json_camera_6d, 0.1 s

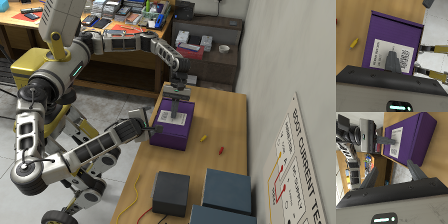R -67 31 1088, 32 -15 93, 21 97 8, 80. L 24 13 1204, -14 97 21, -98 -17 13, 0. Base. Camera 878, 5 -76 -65
{"right": {"position": [-0.067, 0.031, 1.088], "rotation": [0.923, -0.172, -0.345, 0.213, 0.974, 0.083], "gripper": 0.080}, "left": {"position": [0.024, 0.013, 1.204], "rotation": [-0.161, 0.189, -0.969, -0.977, -0.172, 0.129], "gripper": 0.000}, "base": [0.000, 0.000, 0.000]}

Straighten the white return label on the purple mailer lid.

{"right": {"position": [-0.071, 0.032, 1.078], "rotation": [0.891, -0.313, -0.330, 0.327, 0.945, -0.013], "gripper": 0.080}, "left": {"position": [0.022, 0.015, 1.206], "rotation": [-0.162, 0.189, -0.968, -0.976, -0.173, 0.130], "gripper": 0.000}, "base": [0.000, 0.000, 0.000]}
